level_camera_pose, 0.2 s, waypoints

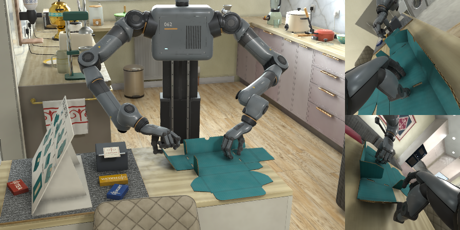R -16 743 1619, 34 91 -24, 86 -40 -31, 26, tips 19 17 107, 27 77 109, 6 44 75, -13 40 67. L 252 787 1708, 2 100 -6, 92 0 40, 35, tips 17 -21 124, 26 -72 124, 6 -73 124, -15 -73 121. Base. Camera 1686, 0 34 94, 100 0 0
R496686655534591476586460469026t500500500i500500500m500500500r500500500 L563697677502600494592500540035t500500500i500500500m500500500r500500500 B500500500

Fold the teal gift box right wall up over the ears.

R505678658541590483588456480026t502499500 L563700677504600495592498540043t500501500i501487502m500501500r500499500
